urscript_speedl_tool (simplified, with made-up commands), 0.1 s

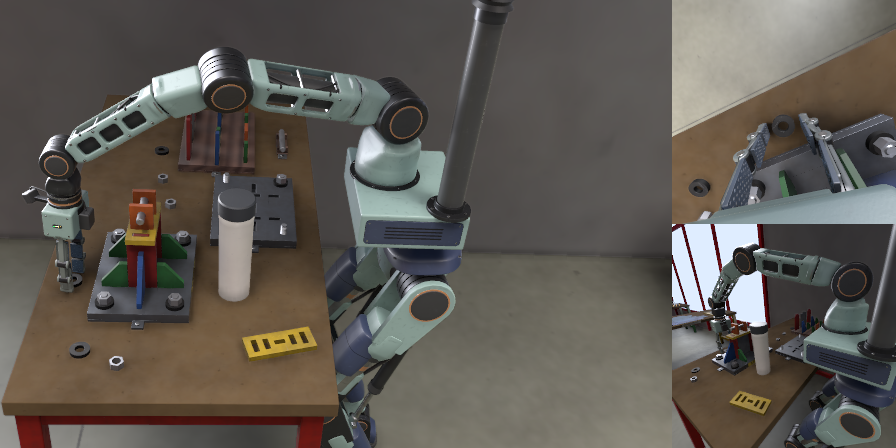R -444 1070 1300, -1 100 0, 9 0 100, 54. Base. Camera 1839, 6 56 82, 99 -10 0

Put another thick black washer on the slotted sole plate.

speedl(in_tool([0.000, 0.000, 0.000, 0.00, 0.00, 0.00]), a=5)
rq_move(205)
set_base([0.000, 0.000, 0.00])
